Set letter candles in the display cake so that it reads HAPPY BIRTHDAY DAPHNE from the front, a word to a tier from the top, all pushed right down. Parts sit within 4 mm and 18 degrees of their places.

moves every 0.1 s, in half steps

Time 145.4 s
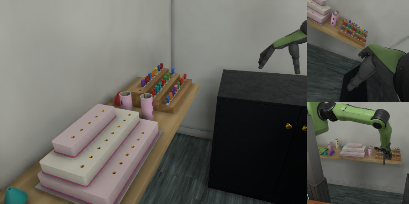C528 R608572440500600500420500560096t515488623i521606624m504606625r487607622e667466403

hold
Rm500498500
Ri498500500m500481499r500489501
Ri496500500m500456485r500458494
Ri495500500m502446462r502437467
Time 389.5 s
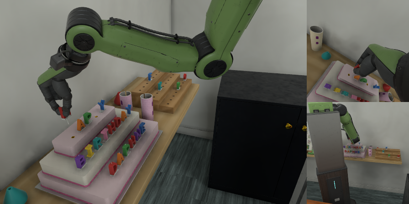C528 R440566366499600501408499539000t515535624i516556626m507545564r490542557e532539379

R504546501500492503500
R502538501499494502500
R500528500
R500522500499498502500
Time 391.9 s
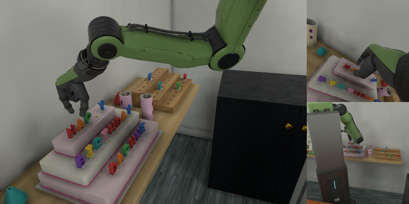C528 R449569374494600503410494543010t515529624i515565626m506543572r490540566e540537387

R593486587508522506500m500500502
R597500592509520501500
R598508590512516496500
R595516588513514492500
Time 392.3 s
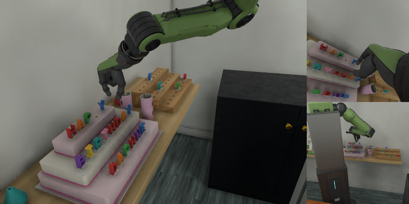C528 R468569393495599511416490554010t515529624i515565626m506543574r490540566e555517413

R592522589512512489500
R592530589512512486500
R589536589510512485500
R582546592508514486500
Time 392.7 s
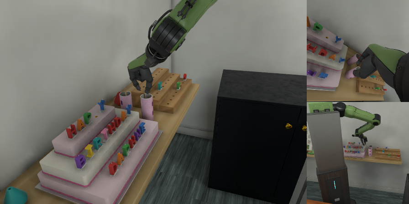C528 R489576416506598519421493561010t515529624i515565626m506543574r490540566e553489429

R576554594504516488500
R568564599497518493500
R559570600491518499500
R556570605488514499500
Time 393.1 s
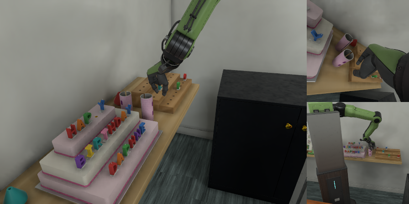C528 R503591438513598514429499571010t515529624i515565626m506543574r490540566e554483431

R554562608487502498500
R554548608483488496500
R552532607485474494500
R545512600486462495500
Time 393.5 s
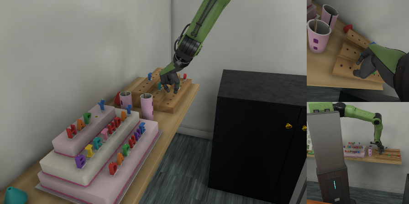C528 R515600461516599505421510561010t515529624i515565626m506543574r490540566e560486430

R536492588490454498500
R525480579496452502500
R521476568501454506500
R518482551506466509500
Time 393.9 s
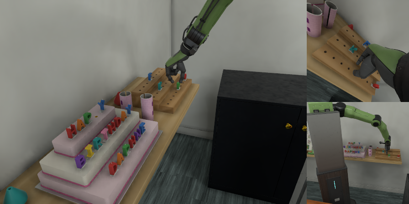C528 R520596478512599507405509530010t515529624i515565626m506543574r490540566e560490428

R514490536509478509500
R509498519507490505500
hold
R500500500500500500500
hold
